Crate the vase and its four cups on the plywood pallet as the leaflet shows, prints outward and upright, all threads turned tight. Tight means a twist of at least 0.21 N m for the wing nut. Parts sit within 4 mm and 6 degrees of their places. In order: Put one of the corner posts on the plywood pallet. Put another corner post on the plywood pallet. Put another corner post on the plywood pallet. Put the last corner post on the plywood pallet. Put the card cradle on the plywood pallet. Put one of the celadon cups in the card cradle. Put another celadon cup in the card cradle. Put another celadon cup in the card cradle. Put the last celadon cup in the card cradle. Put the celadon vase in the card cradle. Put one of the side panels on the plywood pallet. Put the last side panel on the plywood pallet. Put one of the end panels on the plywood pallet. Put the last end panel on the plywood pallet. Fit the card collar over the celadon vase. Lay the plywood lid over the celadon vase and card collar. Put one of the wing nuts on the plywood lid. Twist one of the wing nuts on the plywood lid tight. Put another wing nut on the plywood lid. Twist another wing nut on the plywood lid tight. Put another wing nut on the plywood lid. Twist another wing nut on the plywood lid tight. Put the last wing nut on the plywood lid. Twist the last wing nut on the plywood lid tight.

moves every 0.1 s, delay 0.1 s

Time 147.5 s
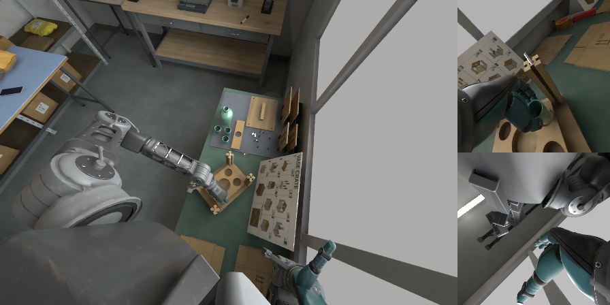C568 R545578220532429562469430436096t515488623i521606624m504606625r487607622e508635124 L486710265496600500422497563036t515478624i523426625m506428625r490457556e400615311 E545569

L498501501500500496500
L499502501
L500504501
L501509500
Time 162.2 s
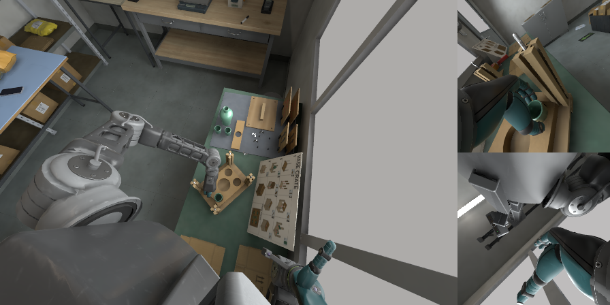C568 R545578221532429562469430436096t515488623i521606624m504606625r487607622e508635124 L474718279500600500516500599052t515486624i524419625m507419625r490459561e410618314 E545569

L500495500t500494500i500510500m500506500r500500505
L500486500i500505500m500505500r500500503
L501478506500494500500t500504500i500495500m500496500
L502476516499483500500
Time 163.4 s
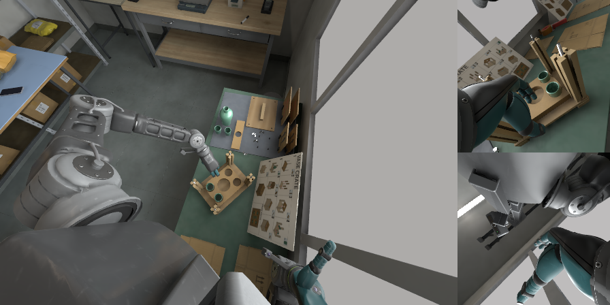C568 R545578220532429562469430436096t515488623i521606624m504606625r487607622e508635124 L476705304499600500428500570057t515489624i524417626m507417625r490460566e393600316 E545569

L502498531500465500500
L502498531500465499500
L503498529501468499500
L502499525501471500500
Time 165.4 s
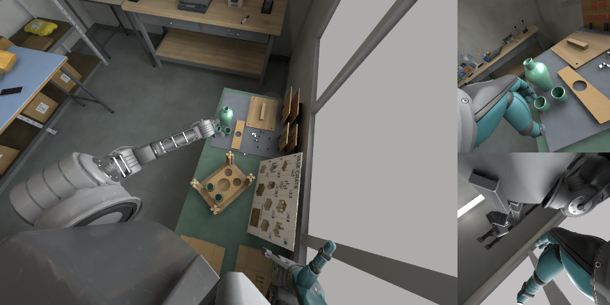C568 R545578221532429562469430436096t515488623i521606624m504606625r487607622e507635124 L481707364500600500499500400057t515489624i524417626m507417625r490460566e408637286 E545569

L505508529500466500500
L504510526500470500500
L503512518500479501500
L502512510500488501500
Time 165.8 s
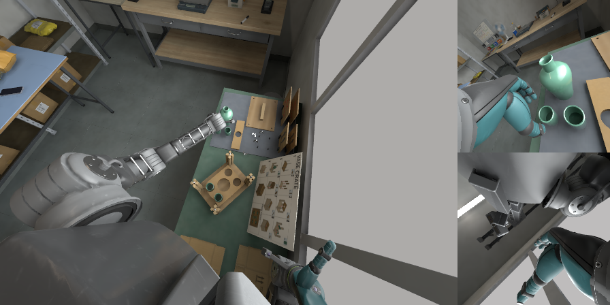C568 R545578220532429562469430436096t515488623i521606624m504606625r487607622e507635124 L482710374500600500537500407057t515489624i524417626m507417625r490460566e423641288 E545569

L502508503
hold
L501500500500500500500
L500500500
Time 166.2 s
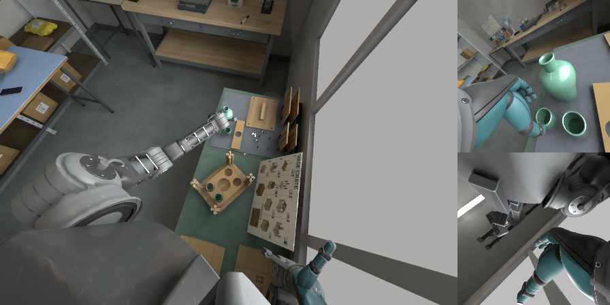C568 R545578221532429562469430436096t515488623i521606624m504606625r487607622e508635124 L482713375500600500543500410057t515489624i524417626m507417625r490460566e430641290 E545569

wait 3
L500507500
L500515500
L501520499
L501520500500501500500
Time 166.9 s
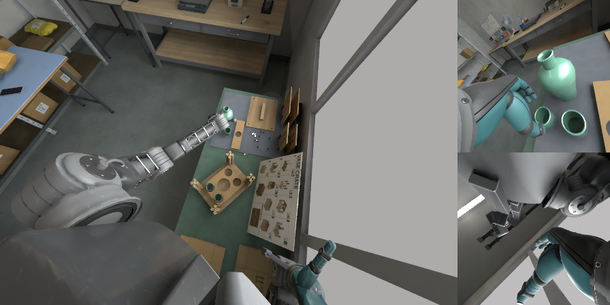C568 R545578220532429562469430436096t515488623i521606624m504606625r487607622e508635124 L482717375499600500543500410057t515489624i524417626m507417625r490460566e432641290 E545569

L500518500
L500514500
L500508500
L500503500
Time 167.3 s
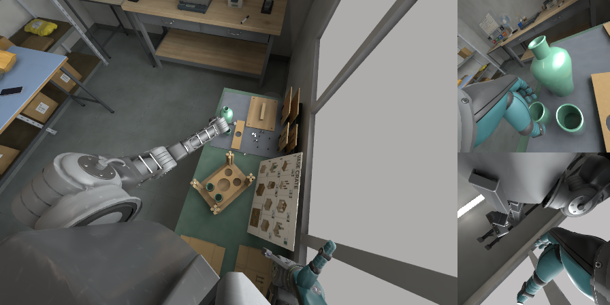C568 R545578220532429562469430436096t515488623i521606624m504606625r487607622e508635124 L482723375499600500542500409057t515489624i524417626m507417625r490460566e435641290 E545569

hold
Lt500493500i500506500m500506500
Lt500488500i500512500m500512500
Lt500498500i500501500m500501500
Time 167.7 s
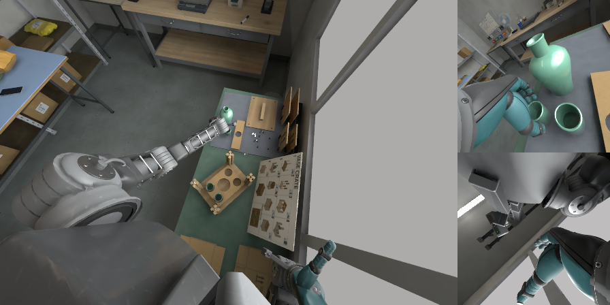C568 R545578220532429562469430436096t515488623i521606624m504606625r487607622e508635124 L482724375500600500542500409045t515483625i524423626m507423625r490460566e435641290 E545569

Lt500487498i499505499m500505499r500500499
Lt502472492i498513497m499512496r500500497
Lt504457483i498523494m499522492
Lt505459483i498522494m499522492r500500497
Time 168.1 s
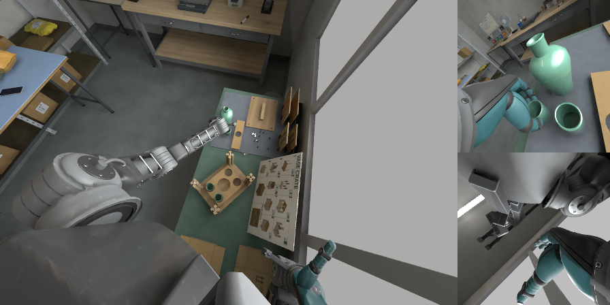C568 R545578220532429562469430436096t515488623i521606624m504606625r487607622e508635124 L482724375500600500542500409036t515476623i524426625m506426625r490460564e435641290 E545569

Lt504460483i498523494m500522492r500500497
Lt504463485i497521494m500521493r500500497
Lt503468489i498517496m500517495r500500497
Lt502474492i498513497m499513496r500499497
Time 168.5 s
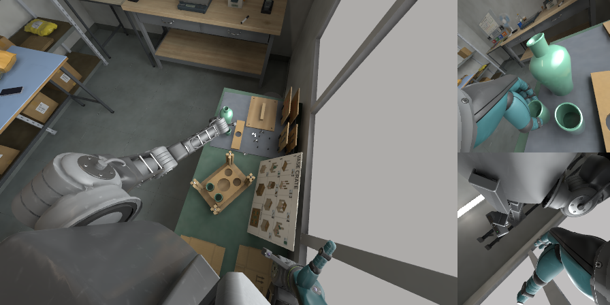C568 R545578220532429562469430436096t515488623i521606624m504606625r487607622e508635124 L482724375499600500542500409035t515477624i524427625m506426625r490460560e435641290 E545569

L500498500t502481495i498510498m500510497
L500490500t501486497i498507499m500507498r500499498
L500480500t501489498i499506499m500506499r500499498
L501462499e482499500
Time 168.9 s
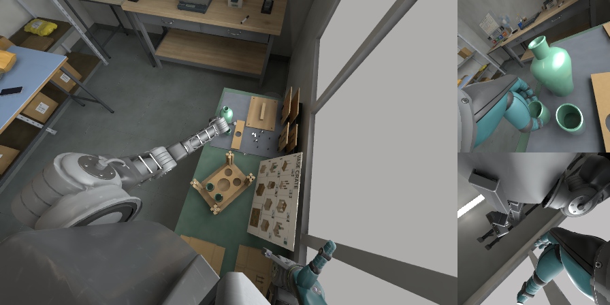C568 R545578220532429562469430436096t515488623i521606624m504606625r487607622e508635124 L482720375499600500542500409037t515478624i524426625m506426625r490458557e433641290 E545569

L502448497500501500500t501484496i499507499m500508498r500499499
L504441489500504500500t502480495i499510498m500510497
L507441479499506500500t502478494i499511498m500511497
L510445468499509500500t502476493i499512497m500512496
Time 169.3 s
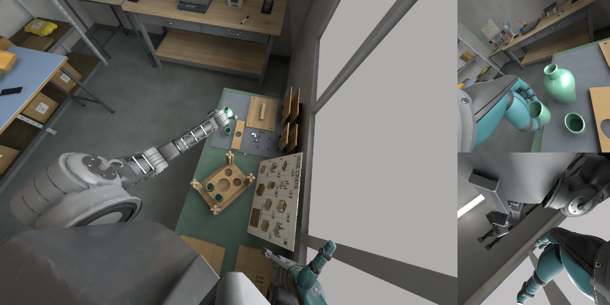C568 R545578220532429562469430436096t515488623i521606624m504606625r487607622e508635124 L484697370500600500538500408036t515478624i524427625m506426625r490457556e424641288 E545569

L513450462499512500500
L515456455499514499500i498511498e478499491
L516461450499515499500
L517468446499517500500
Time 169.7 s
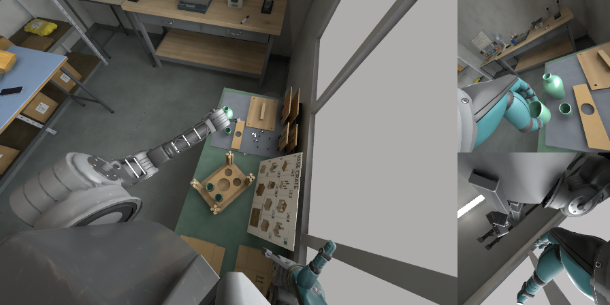C568 R545578221532429562469430436096t515488623i521606624m504606625r487607622e508635124 L489680356501600500523500403036t515477624i524427625m506426625r490457556e417641285 E545569

L519473443499518500500t502478494m500511497
L520479441498518500500
L520485440498518500500t502479495i499511498e491500491
L521493439498519499500t501480495i499510498m500510497e492500491
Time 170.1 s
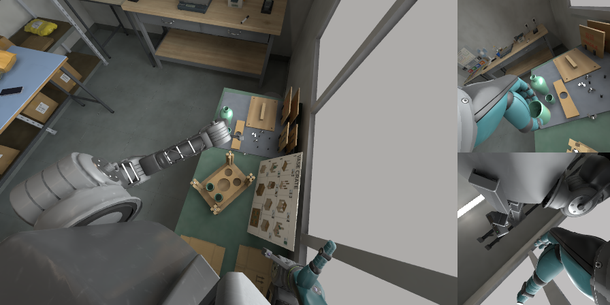C568 R545578220532428562469430436096t515488623i521606624m504606625r487607622e508635124 L497669329501600498495498400036t515477624i524427625m506426625r490457556e410641279 E545569

L521500438499519499500t501481495e493501490
L520510439499519500500i498509498m500509497
L519519442498518500500t501482495
L517531448498516500500
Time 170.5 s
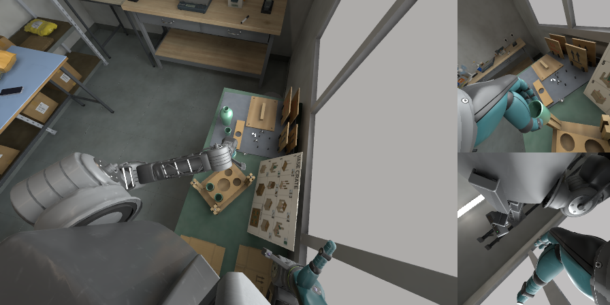C568 R545578220532429562469430436096t515488623i521606624m504606625r487607622e508635124 L504671307500600497472498404036t515477624i524427625m506426625r490457556e408641276 E545569

L516541454499514499500t502480495i499510498m500510497
L512550463499511499500t502476494i499511498m500511497
L509556472499508499500t502475493i498512498m500512497e499501492
L506557483499505500500
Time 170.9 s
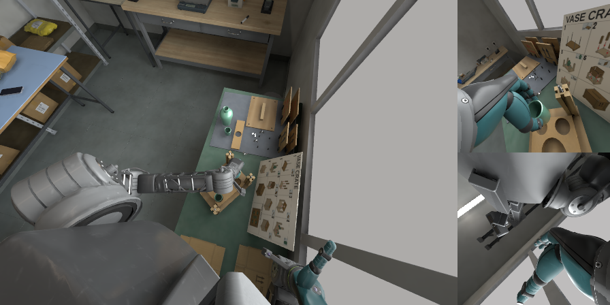C568 R545578220532429562469430436096t515488623i521606624m504606625r487607622e508635124 L511692288500600496454496411036t515477624i524426625m506426625r490457556e407642269 E545569

L503552491499503500500t502477493
L501539496t502478494i499512497m500512496
L500526498500501499500t502479495i499511498m500511497
L500512500t501480495i499510498m500510497
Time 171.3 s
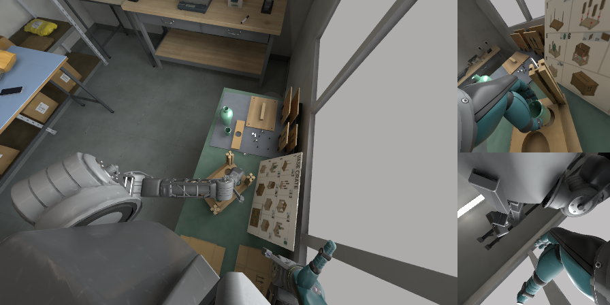C568 R545578220532429562469430436096t515488623i521606624m504606625r487607622e508635124 L511709285500600495451496413036t515477624i524427625m506426625r490457556e409643267 E545569

L500504501t501481495
Lt501483496i499508499m500509498
Lt501484496
hold
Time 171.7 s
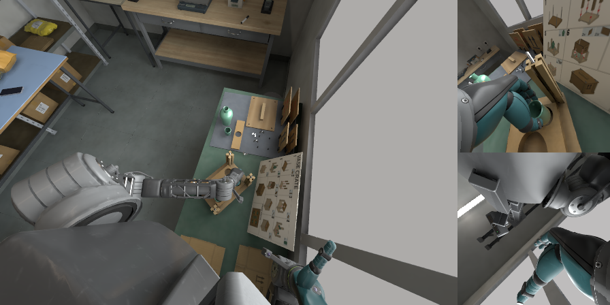C568 R545578220532429562469430436096t515488623i521606624m504606625r487607622e508635124 L511710286500600495451496413036t515477624i524426626m506426625r490457556e409643267 E545569

Li498508498m500508497
Lt501485496
hold
Lt502481495i499510498m500510497
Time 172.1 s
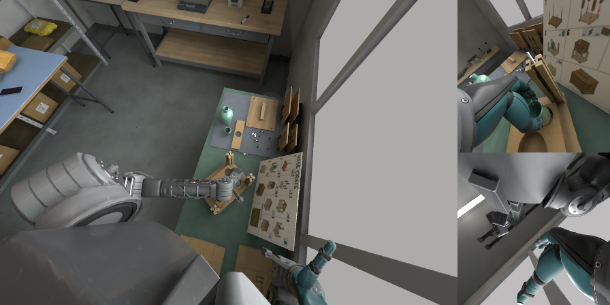C568 R545578220532429562469430436096t515488623i521606624m504606625r487607622e508635124 L511710286500600495451496413036t515478624i524427625m506427625r490457556e409643267 E545569

Lt502474493i499512498m500512497
Lt503472492i499513497m500513496
hold
L501501500501500499500t502475493
L501502500t502477493i498512497m500512496
L501504500t502479494i498511498m500511497
